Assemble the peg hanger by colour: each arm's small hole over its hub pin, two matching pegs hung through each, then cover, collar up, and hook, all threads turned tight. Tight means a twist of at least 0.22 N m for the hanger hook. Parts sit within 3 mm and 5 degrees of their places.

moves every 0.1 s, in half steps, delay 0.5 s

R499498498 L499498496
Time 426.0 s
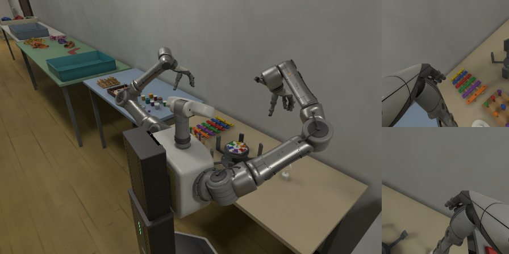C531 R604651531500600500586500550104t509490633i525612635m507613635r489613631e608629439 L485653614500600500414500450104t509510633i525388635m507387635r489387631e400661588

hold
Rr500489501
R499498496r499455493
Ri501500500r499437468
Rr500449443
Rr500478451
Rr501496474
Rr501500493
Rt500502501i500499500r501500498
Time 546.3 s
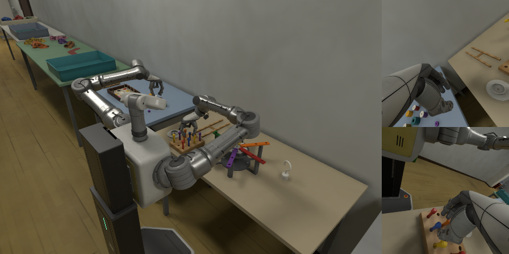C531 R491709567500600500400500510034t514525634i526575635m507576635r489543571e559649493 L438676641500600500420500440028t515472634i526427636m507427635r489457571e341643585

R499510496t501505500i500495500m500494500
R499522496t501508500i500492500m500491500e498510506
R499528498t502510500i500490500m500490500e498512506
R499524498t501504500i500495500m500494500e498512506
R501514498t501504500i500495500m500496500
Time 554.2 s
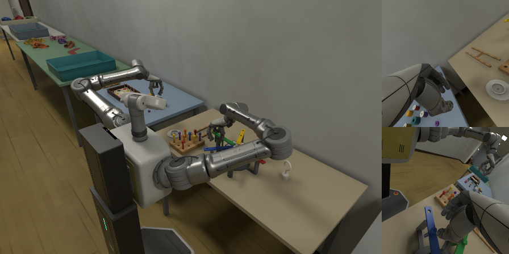C531 R528699539500600500416500554033t514526635i525576636m507575636r489543570e576639445 L438676641500600500420500440028t515472634i526427636m507427635r489457571e341643585

R437498574502476499500e449518604
R439500573502476501500e442518600
R445508568502478501500e440522592
R451518559502482501500
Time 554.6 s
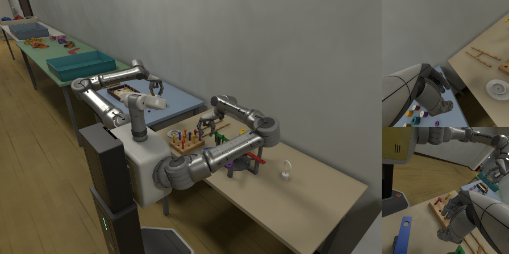C531 R515699555500600499408500538034t514525634i525576635m507576635r489543571e571641468 L438676641500600500420500440028t515472634i526427636m507427635r489457571e341643585

R466532541502488499500
R482544522502492499500
R492538508
R496526499
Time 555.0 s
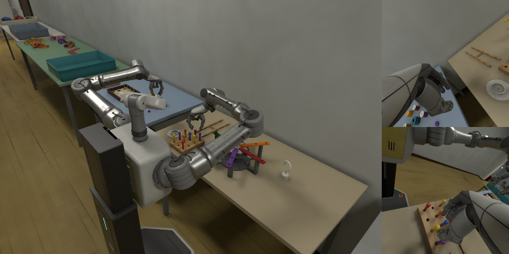C531 R501699572500600499402500520034t514525634i525576635m507576635r489543571e560644490 L438676641500600500420500440028t515472634i526427636m507427635r489457571e341643585

hold
R499502496
hold
R501498498
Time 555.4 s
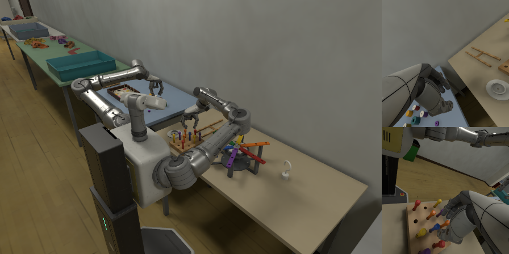C531 R493706582500600500400500510034t514525634i525576635m507576635r489543571e551651503 L438676641500600500420500440028t515472634i526427636m507427635r489457571e341643585

R501500498t501503500m500499501
R501510496t501507500i501496501m500495501
R499522496t502510500i501493500m500492500e496508507
R499526498i500490500m500490499
